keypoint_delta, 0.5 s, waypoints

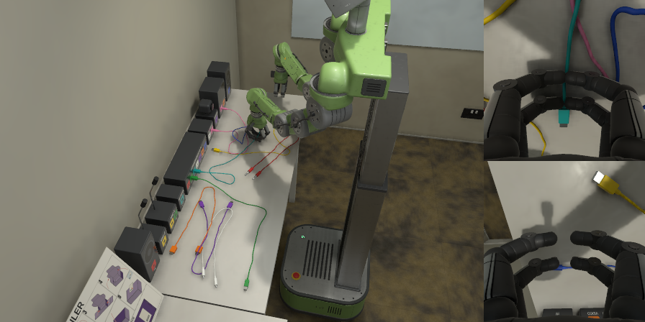R 151 1325 1867, 0 100 0, -23 0 -97, 14, tips 18 -15 130, 18 15 131, -18 15 131, -18 -15 131. L 20 1395 1597, -1 100 0, -86 -1 51, 0, tips 18 7 130, 18 -6 130, -18 -8 129, -18 8 129. Base. Camera 2249, -3 70 72, 100 4 0

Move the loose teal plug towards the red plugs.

R500500500499500496501500504t500500500i500500499m500500500r500499500 L500473498501501499501501499t500485488i500525479m500524482r500477482 B500500500
